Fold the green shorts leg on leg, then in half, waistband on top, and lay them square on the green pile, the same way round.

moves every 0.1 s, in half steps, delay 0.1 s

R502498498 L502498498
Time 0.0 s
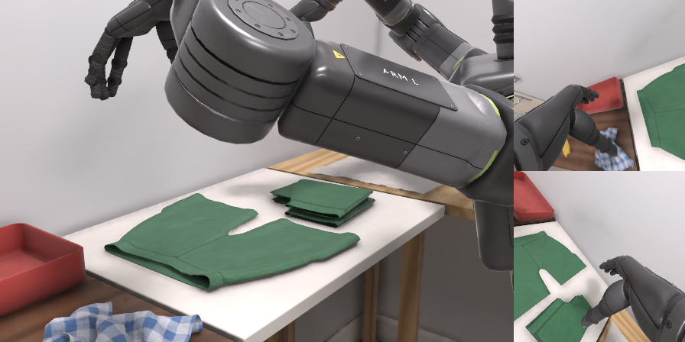C517 R514537531500600500404500529096t515488623i521606624m504606625r487607622l472604602e586521578 L464533444501600500596499471096t515512623i521394624m504394625r487393622l472396602e498517365

B502499494
B506495480
B512490462
B516486448
B518485443
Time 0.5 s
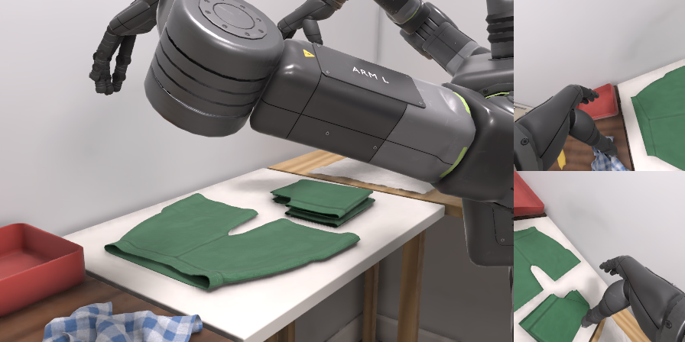C517 R519536541500600500407500537096t515488623i521606624m504606625r487607622l472604602e592521581 L462533458501600501593500463096t515512623i521394624m504394625r487393622l472396602e492517374

B517486447
B513490458
B507495476
hold
hold
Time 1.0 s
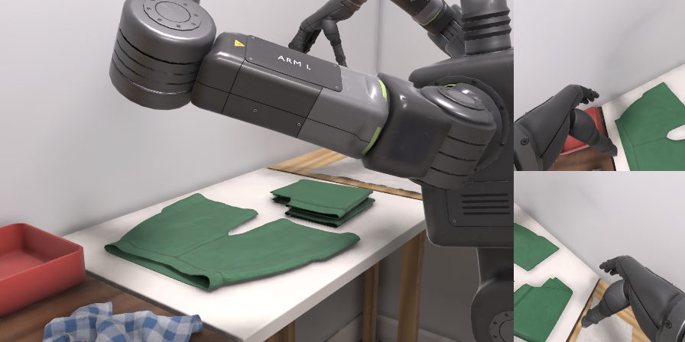C517 R530537561500600499414500551096t515488623i521606624m504606625r487607622l472604602e610521589 L461533488501600499586499450096t515512623i521394624m504394625r487393622l472396602e477517402

hold
hold
hold
hold
hold
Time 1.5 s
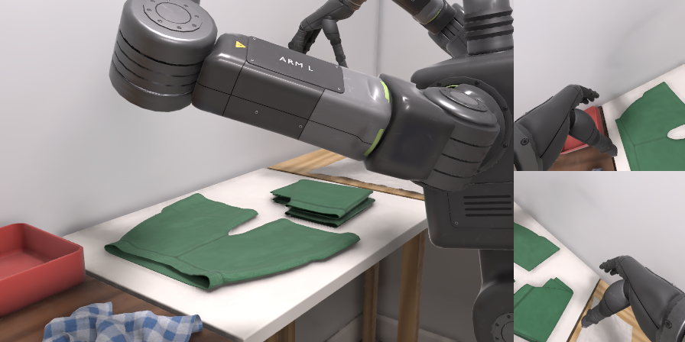C517 R530537560500600500414500550096t515488623i521606624m504606625r487607622l472604602e610521589 L461533486501600500586499450096t515512623i521394624m504394625r487393622l472396602e477517402

hold
hold
hold
R500500498 L500500498
Re502496500 Le502498498
R500500498e506490499 L500500498e502492496
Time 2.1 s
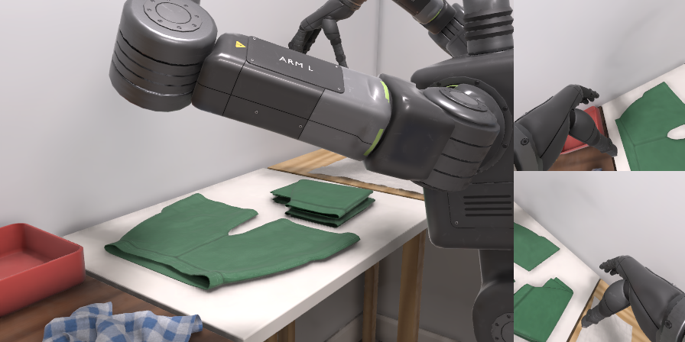C517 R530537560500600500414500550096t515488623i521606624m504606625r487607622l472604602e610521589 L461533486501600500586499450096t515512623i521394624m504394625r487393622l472396602e477517402

Re510486497 L502500498e503486494
Re512482497 Le505484493
Re514478498 Le507482493
Re516476498 Le507476491
R502502498e515474496 Le507476491
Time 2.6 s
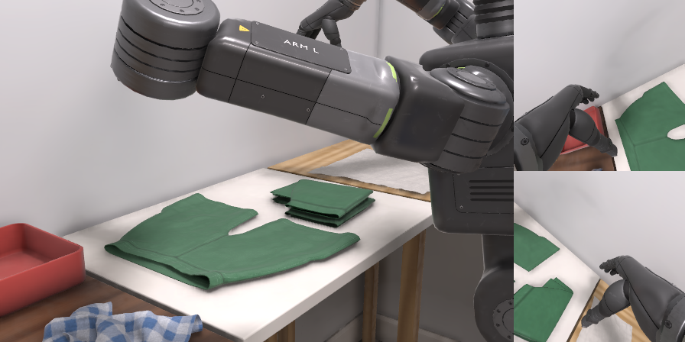C517 R530537560500600500414500550096t515488623i521606624m504606625r487607622l472604602e613517588 L461533486500600500586500450096t515512623i521394624m504394625r487393622l472396602e478513400

Re512474497 Le507476491
Re513472495 Le507476493
R500498498e512474497 Le505476493
Re512472497 L502498498e507476493
R502496498e512472497 Le507474493
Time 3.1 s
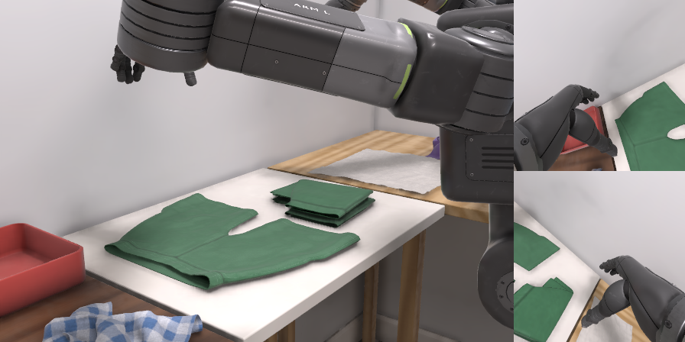C517 R530537560500600500413500550096t515488623i521606624m504606625r487607622l472604602e617510587 L461534486501600500587499450096t515512623i521394624m504394625r487393622l472396602e480507397

Re508476497 Le505480495
Re504480496 L500498498e502484496
R500498498e504486498 Le502490498
L500494498
hold
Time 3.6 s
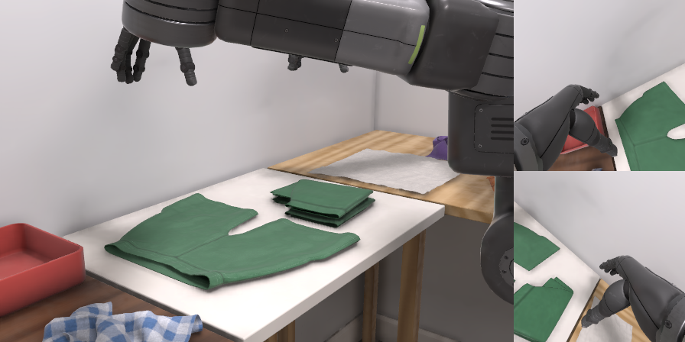C517 R530537560500600500414500550096t515488623i521606624m504606625r487607622l472604602e619504587 L461534486501600500587499450096t515512623i521394624m504394625r487393622l472396602e482502396

hold
hold
hold
hold
R500500484t500504501i500497501m500496500r500496500l500497502 L505504489t500497501i500503501m500504500r500504500l500503502
R499506470t500509501i500491501m500491500r500491500l500493504 L509512479500502500500t500491501i500509501m500509500r500510500l500507504
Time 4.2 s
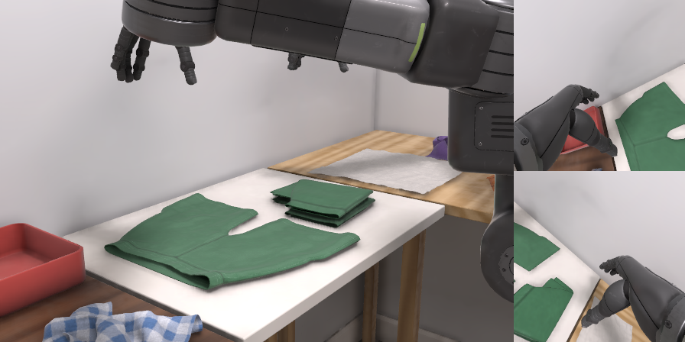C517 R530537560500600500414500550096t515488623i521606624m504606625r487606622l472604602e619504587 L461533486501600500587499450096t515512623i521394624m504394625r487393622l472396602e482501396

R499510460500502500500t500511501i500489501m500488500r500488500l500491504 L511518471t500488501i500511501m500512500r500512500l500509504
R497512453t500513500i500488500m500488500r500488500l501491504 L514520469t500488500i500512500m500512500r500512500l501509504
R498516447500502500500t500512500i500489500m500488500r500488500l501492503 L514522467500502500500t500489500i500511500m500512500r500512500l501508503
R498520445t500512500i500489500m500488500r500488500l500491502 L516526466t500488500i500511500m500512500r500512500l500509502
R499524441500502500500t500506500i500489500m500489500r500489500l500492501 L516530464500502500500t500487500i500511500m500512500r500512500l500512501
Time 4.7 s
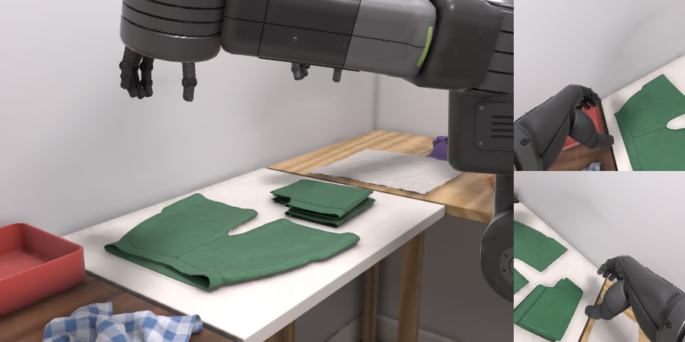C517 R529541548500600500414500552066t515507624i521587626m504588625r488588622l473591609e612503586 L464539479501600500586499448067t515494624i521413626m504412625r488413622l473409609e483505389

R499526437500502500500t500505500i500496500m500495500r500495500l500494500 L519532462500504500500t500499500i500502500m500503500r500505500l500506500
R499528436500502500500t500504500i500496500m500496500r500497500l500495500 L519536460t500489499i500505499m500502499r500504500l500505500
R499532436500504500500i500498500m500498500l500497500 L519538462500502500500t499500500i500503500m500502500l500502500e515516455
R501536436t500502500i500497500 L519542462500502500500t500497500i500505500m500505500r500504500l500504500e517516456
R501538436500502500500t500510499i500494499m500497499 L518544464500504500500t500499500l500502500e519514458
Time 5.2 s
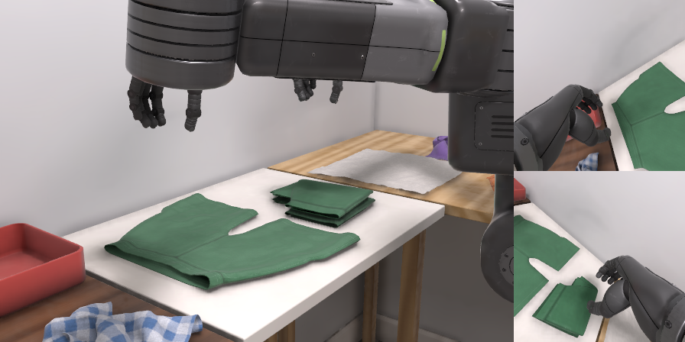C517 R528549531500600500416500554050t515514624i521578626m504579625r488579622l473581609e597502584 L469549469500600500584500446047t515484624i521422625m504421625r488422622l473420609e486510377

R501540436500504500500t500501500i500500499m500500499 L518544466500504500500t501484497i500507499e519520462
R503542438i500502500m500501500 L518546468t500499500i500501500m500501500e518520464
R505544440500502500500 L518548470500502500500t500503500
R505546442500502500500 L517548474500504500500
R506546444500504500500 L519550476500504500500
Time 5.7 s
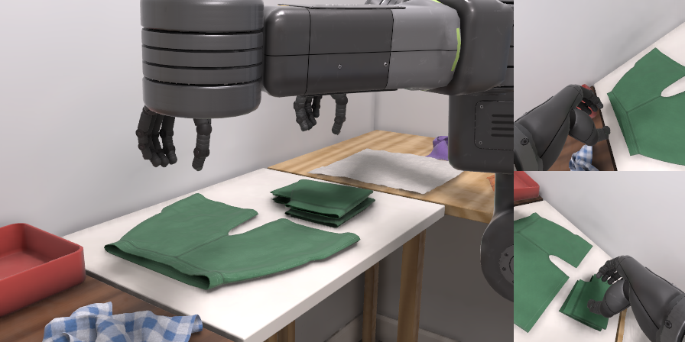C517 R528561515500600500417500556048t515516624i521578625m504579625r488579622l473581609e577505576 L473563460500600500583500444041t515481624i521425625m504424625r488424622l473422609e491515367

R506546446e435520452 L518548480
R508546451500502500500e441502451 L516548484500502500500
R509548455500502500500e447504454 L516546486500504500500
R509548459e451510450 L514544487
R509550461500502500500e453506450 L513546489500502500500
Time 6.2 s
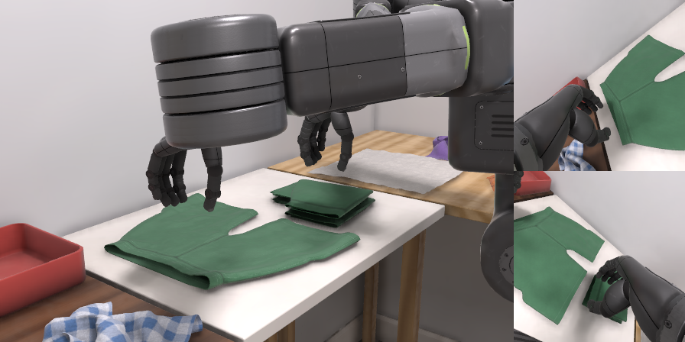C517 R530575501500600500419500558048t515516624i521578625m504579625r488579622l473581609e560509564 L477576455500600500581500442042t515482624i521425625m504424625r488424622l473422609e495520361

R508546467500504500500e461514457 L511544491
R507544471e468528462 L511542491500502502500
R509542475e476534467 L509536495
R509540477e479532469 L508534497500502500500
R508534481500502502500 L506528497
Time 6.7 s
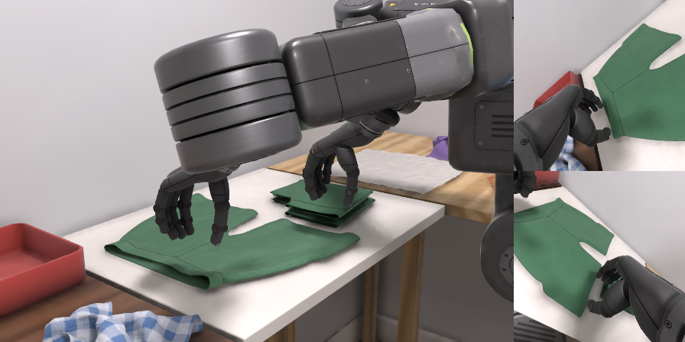C517 R531587492500600501420500560048t515516624i521578625m504579625r488579622l473581609e550515553 L479588452500600500580500440042t515482624i521425625m504424625r488424622l473422609e496523360

R506526485 L506524497500502500500
R505514493 L504514498
hold
hold
R502498500
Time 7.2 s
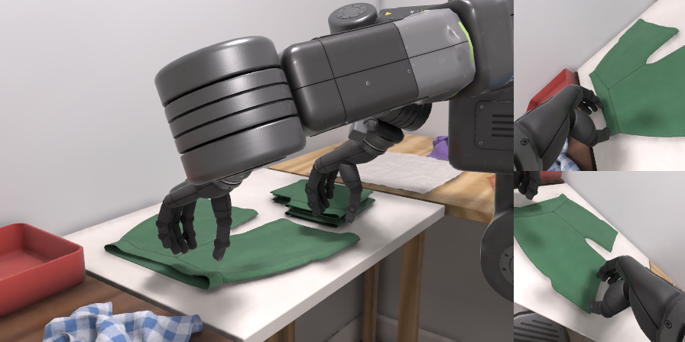C517 R532592489500600501420499560048t515516624i521578625m504579625r488579622l473581609e548520548 L479593451500600500580500439042t515482624i521425625m504424625r488424622l473422609e497525359

hold
hold
L502496500
R504496502 L502494502
hold
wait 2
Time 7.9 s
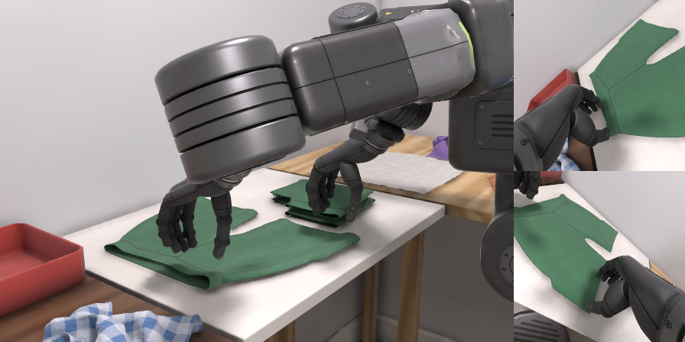C517 R532592489500600501420499560048t515516624i521578625m504579625r488579622l473581609e548520548 L480592452500600500580500440042t515482624i521425625m504424625r488424622l473422609e497525359

R500504500 L502504500
R502510500 L502508502
R504514500 L502514502502500502500
R502516502 L502516504
R502518502502500502500 L502518504502500502500
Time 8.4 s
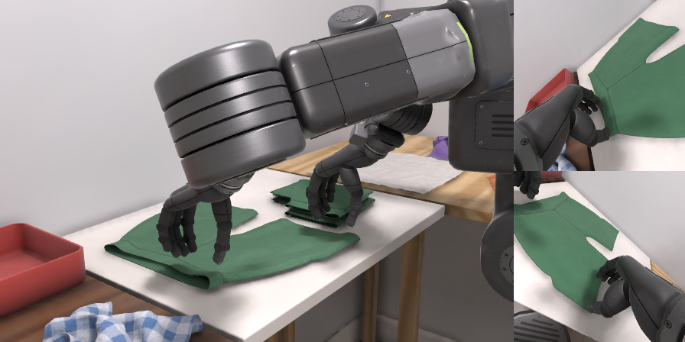C517 R532595489500600500420500560048t515516624i521578625m504579625r488579622l473581609e548521548 L479595452499600501580501440042t515482624i521425625m504424625r488424622l473422609e497526360

R502520502 L502518504
R504520502 L502518502502500502500
R504518502500500502500 L502518502502500504500
R502514502 L502516502
R502510502502500502500 L502510504
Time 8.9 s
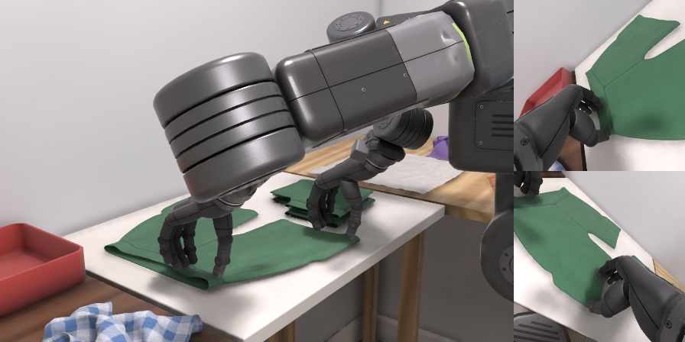C517 R533600490498600501420498560048t515516624i521578625m504579625r488579622l473581609e547525547 L479600453497600502579504439042t515482624i521425625m504424625r488424622l473422609e496529361

R502506500 L502504502
hold
hold
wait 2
R502500502 L502500502
R502502502 L502504502
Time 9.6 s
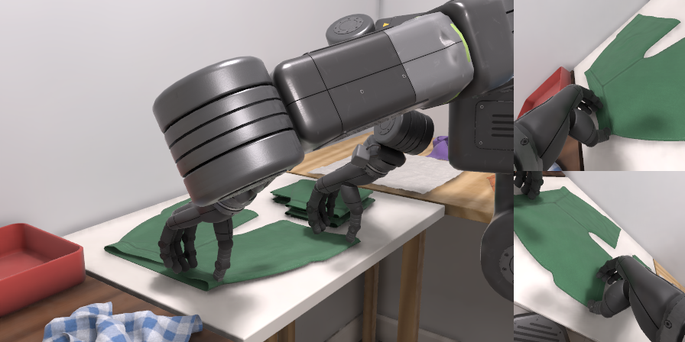C517 R532601490498600502420497560048t515516624i521578625m504579625r488579622l473581609e547526546 L479601453497600502579504439042t515482624i521425625m504424625r488424622l473422609e496530361

R502504502 L502506500
R502504500 L502504500
R502504500 L500504500
R502504500 L502504502
R502504502 L502506502
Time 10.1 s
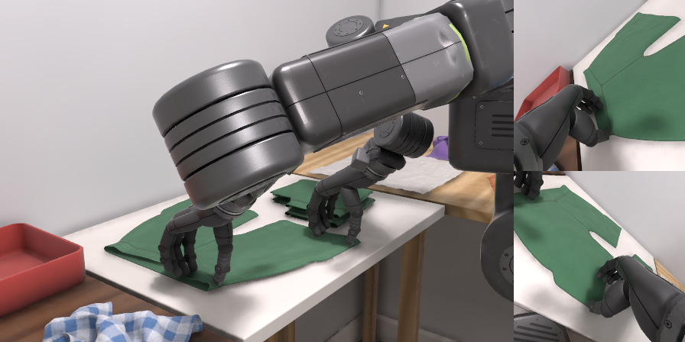C517 R533603490498600502420497560048t515516624i521578625m504579625r488579622l473581609e547527546 L479603453497600502579504439043t515482624i521425625m504424625r488424622l473422609e496530362

R502504502 L502506500t500500501
R500504500 L502506500
R500504500
L500504500
Lt501500500
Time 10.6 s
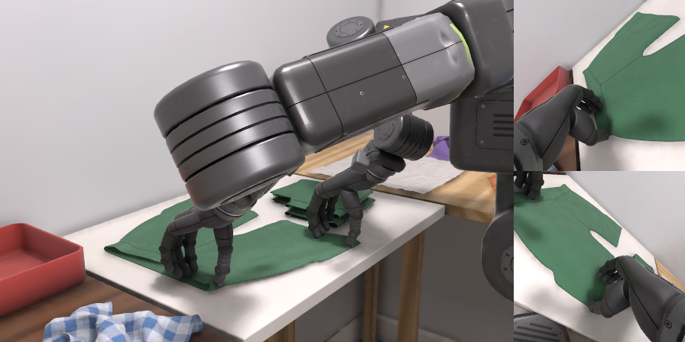C517 R532604490498600502420497560048t515516624i521578625m504579625r488579622l473581609e547527546 L479603453497600502579504439042t514482624i521425625m504425625r488424622l473422609e496531362

hold
hold
Rt501503500i500498500r500495500l500496500 Lt501497500i500502500r500504500l500505500
R500504504t501511499i500495500m500497500r500494500l500494500 L500504502t501489498i500505499m500502499r500506500l500506500
R497504506t502522496i500489498m500494499 L498504502t502479496i500511498m500505499
R495502505t503533490i500483496m500490498r500497500l500497500 L496504504t503469490i500516496m500509498r500503500l500503500
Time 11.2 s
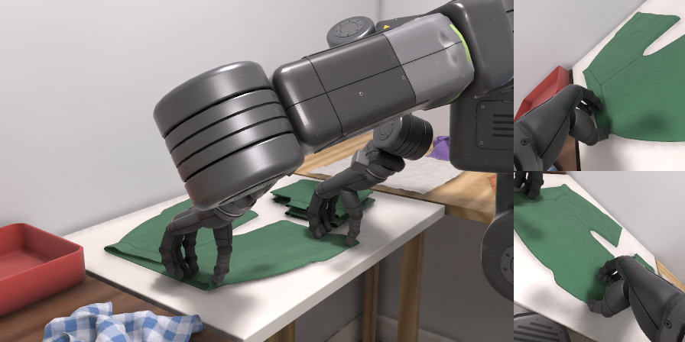C517 R532604490498600502420497560040t515521624i521575625m504577625r488574622l473576609e547527546 L479604453497600502579504439034t515476623i521429625m504426624r488429622l473427609e496531362

R497502506t503530489i499482496m500489498r500495500l500496500 Lt503471489i499517496m500510498r500503500l500503500
R498500504t501514496i499489498m500492499r500494500l500494500 L498500504t501485495i499511498m500508499r500505500l500505500
R500500504t500499502i500496500m500496500r500493500l500493500 L500500504t500496500i500507499r500506500l500506500
R500502504t499494504i500497500m500498501r500494500l500493500 L498502502t500501502i500505500m500503501r500506500l500506500
R498504504t499493503i500498500l500496500 L498504502t500502502i500503500m500501501r500503500l500503500
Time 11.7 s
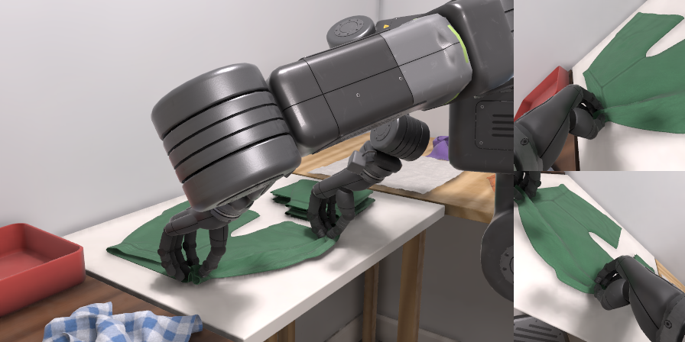C517 R531604491497600502420497560003t517546618i521562623m504565623r488566622l472568609e547527547 L478604454497600502579504439003t517456619i521439624m504436623r488436622l472434609e495531363

R497504506t499489504i500502501m500501501r500501500l500501500 L498504504t499507503i500499500m500499501r500499500l500499500
R497502506t499487504i500504501m500502501 L498504504t499511503i500496501r500497500
R497504506t499487504i501505502r500503500l500503500 L496504504t499512504i500494502m500498502r500497500l500497500
R498504504t499494502r500497500l500497500 Lt499506502i500496501m500498501r500502500l500502500
R498504504t500502500i500499500m500499500r500495500l500496500 L498506502t500499500i500499500m500499500r500505500l500504500
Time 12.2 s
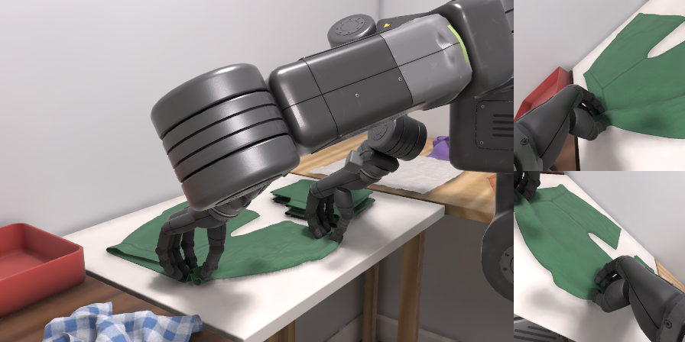C517 R530604492497600502420496560016t516534623i521564625m504565624r488566622l472568609e548526547 L477604455496600503579505439013t516465623i521438625m504436625r488435622l472433609e495531363

R498504504t500513496i500493498m500496499l500496500 L498506502t500490497i500505499m500503499l500505500
R496504504t502524491i499487496m500493498 L498504502t502481493i500510497m500505498
R495504505t504531485i499483494m500491497l500499500 L498504504t503473487i500515494m500508497
R497502506i499485494m500492497r500499500l500498500 L498502504t503474486i499516494m500508498r500501500
Rt504525485i500483493m500492497r500498500l500497500 L498502504t504472484i499517493m500508497
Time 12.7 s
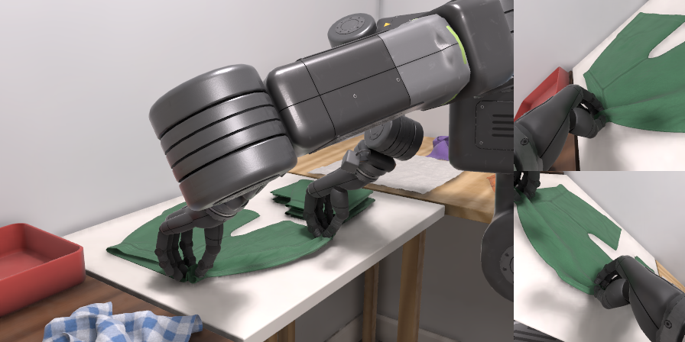C517 R529604492497600502420497560000t516546620i520560624m504560623r488561622l472563609e548526548 L476604455497600503579504439002t516457621i521441624m504439623r488440622l472439609e495531364

R497504506t504525485i500482493r500497500 L498504504t504471484i499518493m500508497r500502500l500501500
Rt504526485i499481493m501491497r500497500l500497500 Lt504471483i500519492m501508497l500502500
R498504504i498480492 L498504502t504471483i500520492m501509497r500502500l500502500
Rt504527484m501491497r500498500 Lt504470483l500502500
Ri500479492r500498500l501498500 Lt504470482
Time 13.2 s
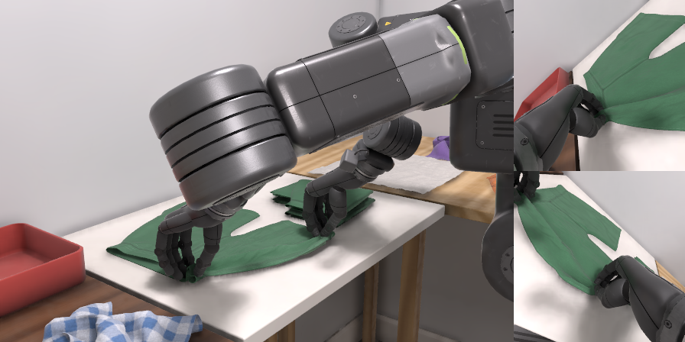C517 R528604493497600502420496560000t515547620i519560624m504559624r488557622l472559609e548525548 L476604456496600503579505439001t517456621i521440624m504440624r488443622l472441609e494531364

Rm500491496 Li499521491m500510496r500501500l500501500
Rt505528483i501478491m500490496r500498500 Ll500501500
R502504502l500499500 Lt505470482r500501500
Ri501478491
R502504502t505529483l500499500
hold
